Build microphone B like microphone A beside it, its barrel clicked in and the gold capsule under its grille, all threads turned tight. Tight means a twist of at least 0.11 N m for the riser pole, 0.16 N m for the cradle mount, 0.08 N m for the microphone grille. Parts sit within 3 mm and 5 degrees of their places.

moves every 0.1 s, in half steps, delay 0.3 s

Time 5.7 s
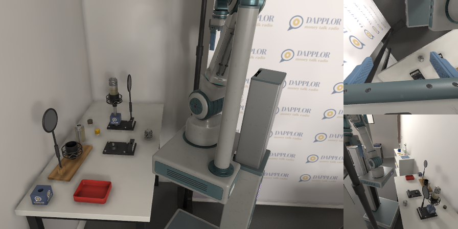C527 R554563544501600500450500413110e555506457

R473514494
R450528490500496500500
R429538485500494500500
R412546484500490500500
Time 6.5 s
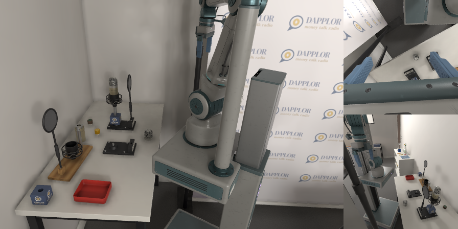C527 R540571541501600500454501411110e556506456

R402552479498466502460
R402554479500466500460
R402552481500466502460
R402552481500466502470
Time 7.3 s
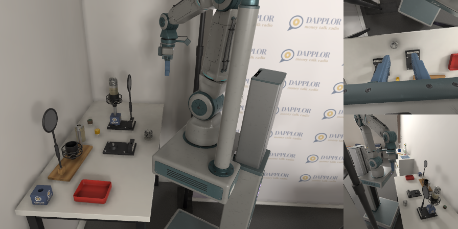C527 R495595533501600500500500400040e545504467

R402552481500466502500
R402552481500466502500
R402554481500466502500
R402554481500466502500
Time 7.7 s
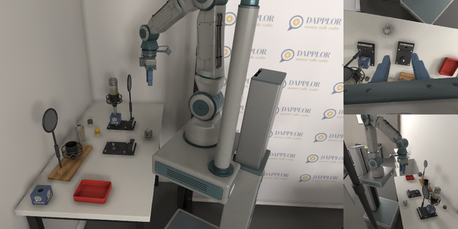C527 R474607529501600500525500403040e531504476

R404554481500466502500
R404554481500466500500
R404554481500464500500
R402556481500464502500
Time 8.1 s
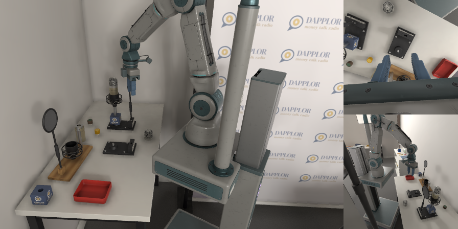C527 R454618525501600500549500413040e513507482

R404556481500466502500
R404556483500466502500
R404556483500468502500
R406556483500470502500
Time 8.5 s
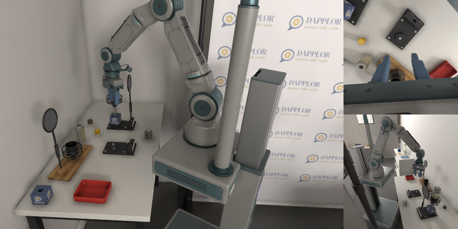C527 R433630521501600500570499428040e495515488

R406556481500474502500
R408556480500480502500
R412556484500486500500
R427552487500490500500
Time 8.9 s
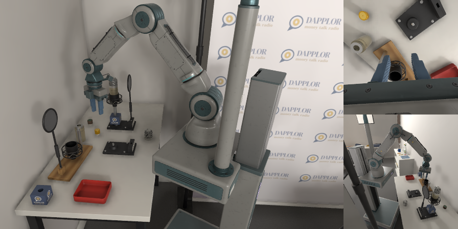C527 R413642517500600500584500446040e478527492

R442544489
R465530494
R481520497500500502500
R492510501
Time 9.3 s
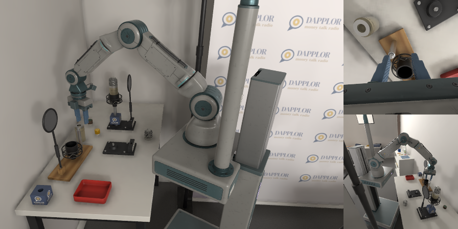C527 R395654514501600500589499455040e464542494

hold
hold
hold
hold
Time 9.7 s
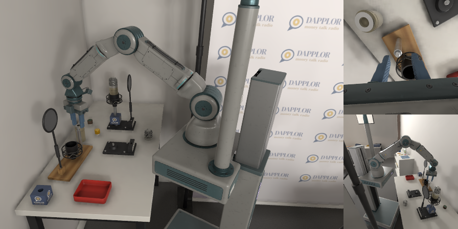C527 R391658513500600500589500455040e460548494

R496506503
R493514505
R495532505
R496546503
R498554502
R498552502e483530497
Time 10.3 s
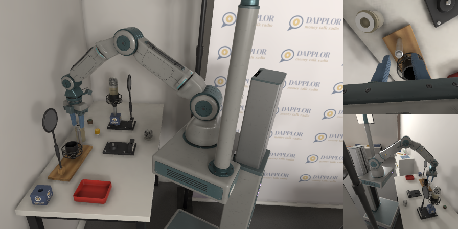C527 R391659514500600500589500455040e459549494

R500540500e487522494
R500524498e491514497
R500510500e498506500
Re500502500
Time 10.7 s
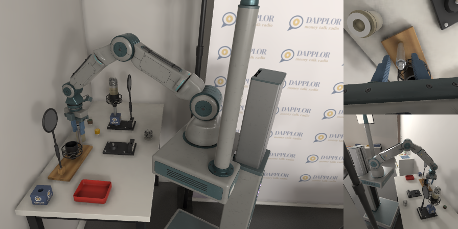C527 R390669514500600500589500455040e455555495

hold
R500500500500500500469
hold
hold
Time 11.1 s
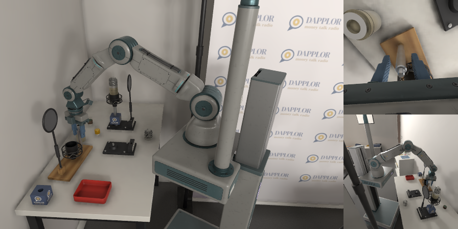C527 R390673514500600500589500455040e454558495

hold
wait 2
R502488500
R502474500500498500500
R506454501500492500500
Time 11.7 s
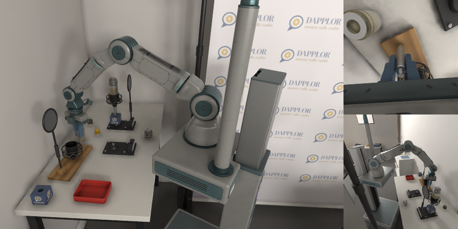C527 R390673514500600500589500455017e454558495

R514440502500484500500
R533440505500464500500
R552450506500442500500
R564468510500432500500
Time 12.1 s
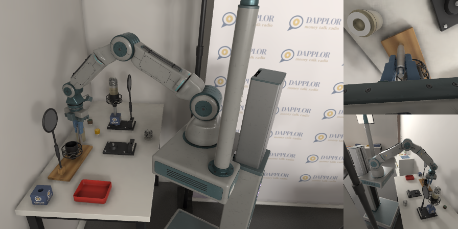C527 R391666514500600500591500459017e456554494

R568482509500428500500
R572492509500428500500
R572496509500428500500
R573502511500428500500
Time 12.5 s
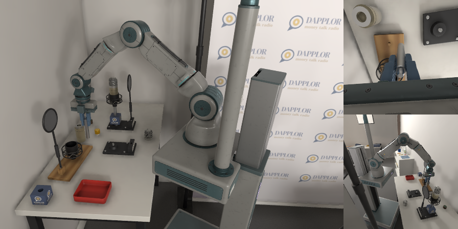C527 R402657516500600500600500499017e465542498

R573508511500428500500
R570514509500432500500
R568520507500440500500
R552530506500460500500
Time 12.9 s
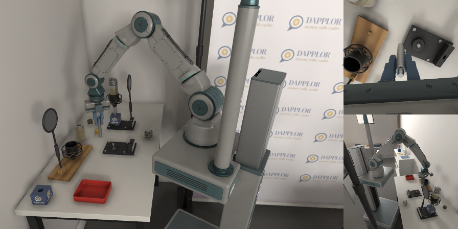C527 R417657517500600500586500551017e475535505

R533536505500480498500
R514532502
R504522501
R502510500
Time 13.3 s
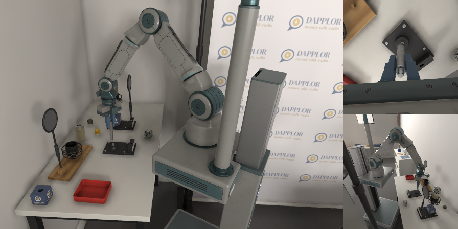C527 R430662519500600500562500579017e482533511

hold
hold
hold
R498500500
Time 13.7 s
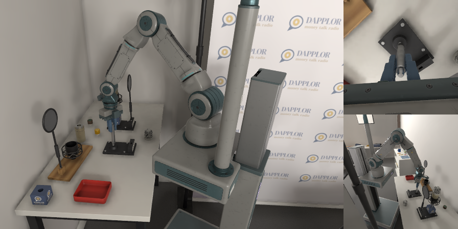C527 R431666519500600500561500579017e480535512

hold
R498500498
R498502498500500502500
R498506498
R500510500
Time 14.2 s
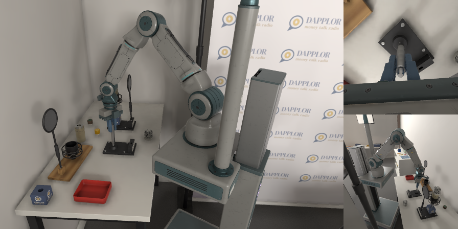C527 R431666519500600500561500579017e480535512

R500512500
R500512500
R500508500
hold
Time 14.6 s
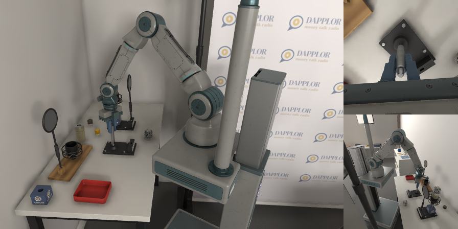C527 R430668519500600500561500579017e479536512

hold
R500504500500524500500
R500504500500552500500e486498474
R500504500500578500500
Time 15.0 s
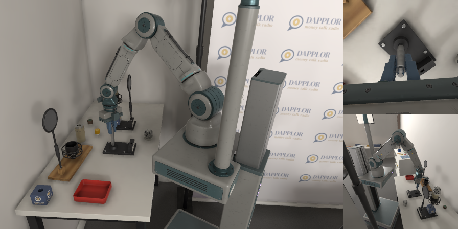C527 R430669519500600500561500579017e478537513

R500504500500598500500
R500504500500608500500
R500504500500610500500
R500504500500610500500
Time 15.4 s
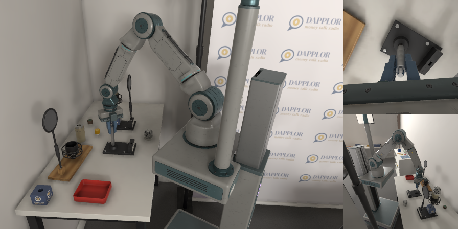C527 R430669519500600500588500547017e476536508

R500504500500610500500
R500504500500610500500e477504459
R500504500498610500500
R500504498498610500500
